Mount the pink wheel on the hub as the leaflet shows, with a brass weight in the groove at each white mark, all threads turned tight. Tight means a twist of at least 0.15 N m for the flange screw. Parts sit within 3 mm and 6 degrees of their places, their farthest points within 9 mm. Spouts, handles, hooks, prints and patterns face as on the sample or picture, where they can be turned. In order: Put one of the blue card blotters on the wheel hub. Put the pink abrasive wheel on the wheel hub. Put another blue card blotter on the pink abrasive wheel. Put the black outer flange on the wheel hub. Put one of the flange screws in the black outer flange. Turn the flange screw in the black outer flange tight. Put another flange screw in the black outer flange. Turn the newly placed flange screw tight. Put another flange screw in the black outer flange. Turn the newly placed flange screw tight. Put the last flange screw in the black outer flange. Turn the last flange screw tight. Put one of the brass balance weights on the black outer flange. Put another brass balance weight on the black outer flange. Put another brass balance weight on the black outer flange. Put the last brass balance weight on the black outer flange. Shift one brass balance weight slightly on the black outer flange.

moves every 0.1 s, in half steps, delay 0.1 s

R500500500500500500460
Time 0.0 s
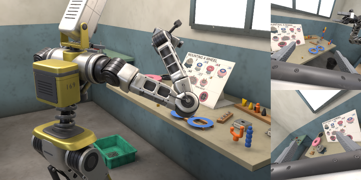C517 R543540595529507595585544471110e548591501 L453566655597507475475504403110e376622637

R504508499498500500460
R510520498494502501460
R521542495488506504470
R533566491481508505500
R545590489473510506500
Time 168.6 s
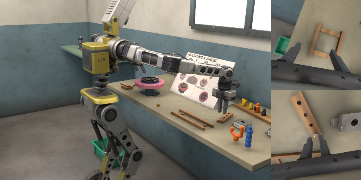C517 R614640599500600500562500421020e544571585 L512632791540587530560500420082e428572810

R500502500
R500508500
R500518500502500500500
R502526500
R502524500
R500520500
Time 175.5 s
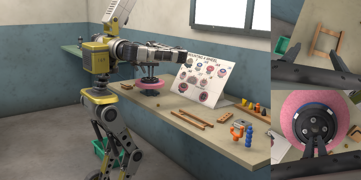C517 R527625725500600500403500524011e566577664 L512632791540587530560500420082e428572810

R500502500500618500500
R500502500500618500500
R500502500500618500500
R500502500500618500500
R500502500500618500500
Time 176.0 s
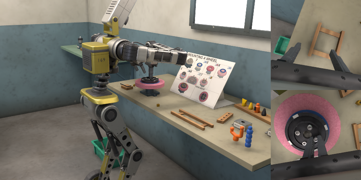C517 R527625725500600500478500597011e565579665 L512632791540587530560500420082e428572810

R500502500500618500500
R500502500500618500500e502496498
R500500500500618500500
R500500500500618500500e502498498
R500500500502618500500
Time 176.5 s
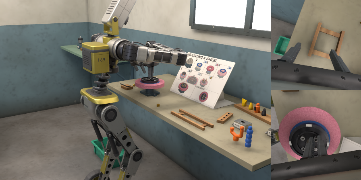C517 R527625725500600500577500564011e565580665 L512631791540587530560500420082e428572810

R500500500502618500500
R500500500500618500500
R500500500500618500500e500494502
R500500500500618500500e502482502
R500500500500618500500
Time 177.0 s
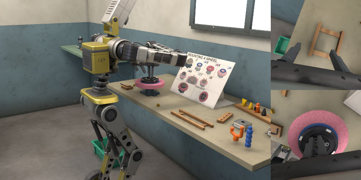C517 R527625725500600500595500470011e565581664 L512632791540587530560500420082e428572810

R500500500500618500500
R500500500500618500500
R500500500500618500500
R500500500500618500500
R500500500500618500500
